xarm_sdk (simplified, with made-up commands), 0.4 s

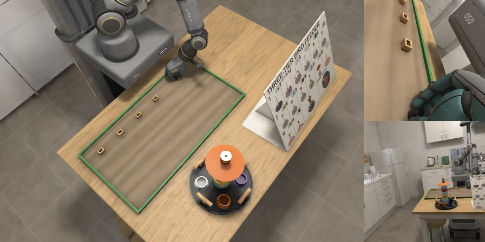R 243 100 26, 0 0 -100, -65 -76 0, 11, tips 12 27 104, 21 50 106, 5 51 105. Base. Camera 786 -400 1001, -35 32 -88, 76 65 -7
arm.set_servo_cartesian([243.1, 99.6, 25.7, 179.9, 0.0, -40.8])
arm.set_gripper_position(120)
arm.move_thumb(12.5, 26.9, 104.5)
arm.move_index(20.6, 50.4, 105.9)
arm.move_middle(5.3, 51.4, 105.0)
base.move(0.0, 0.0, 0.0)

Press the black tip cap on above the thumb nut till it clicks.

arm.set_servo_cartesian([280.6, 77.0, 73.5, 179.8, -0.1, -30.7])
arm.set_gripper_position(0)
arm.move_thumb(13.7, 36.0, 101.8)
arm.move_index(18.7, 44.5, 103.8)
arm.move_middle(5.2, 48.0, 103.8)
base.move(-0.2, -0.1, 0.0)
